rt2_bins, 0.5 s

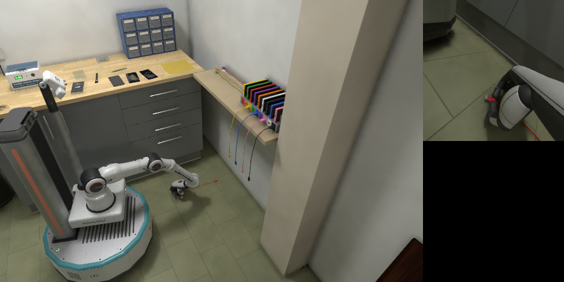R 498 319 5, -15 -5 -99, -63 78 6, 1, tips 25 49 154, 26 81 156, 9 61 97, -14 57 87, -30 57 78. Base. Camera 525 -1197 1728, 13 78 -61, 98 -18 -1

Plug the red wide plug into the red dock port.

0 128 128 136 128 128 128 254 128 128 128 128 128 128 128 129 123 127 129 124 127 129 124 128 128 128
